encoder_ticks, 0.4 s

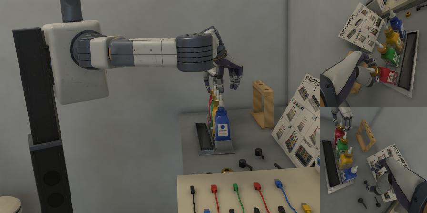R joints 88 55 -88 113 63 -63 45, 560 -180 273, 0 0 -100, 94 33 0, 49, tips 15 15 124, 24 79 125, 6 79 125, -10 40 66, -21 39 59. L joints 76 32 -81 65 103 -58 -44, 668 136 186, 1 0 -100, -38 93 0, 30, tips 16 -25 124, 23 -69 125, 5 -70 125, -10 -42 56, -22 -42 51. Torso joints 731. Base. Camera -142 -1372 587, 32 91 -26, 93 -36 -9
3049,2671,1044,3338,2770,1334,2563,49,15,15,124,24,79,125,6,79,125,-10,40,66,-21,39,59,2915,2415,1130,2786,3219,1393,1548,30,16,-25,124,23,-69,125,5,-70,125,-10,-42,56,-22,-42,51,731,0,0,2048

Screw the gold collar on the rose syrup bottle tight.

3051,2670,1045,3338,2772,1332,2564,49,15,15,124,24,79,125,6,80,125,-10,40,66,-21,39,59,2920,2265,1215,2483,3296,1106,1081,15,14,-51,116,22,-57,122,5,-56,120,-10,-42,56,-22,-42,51,730,0,0,2048
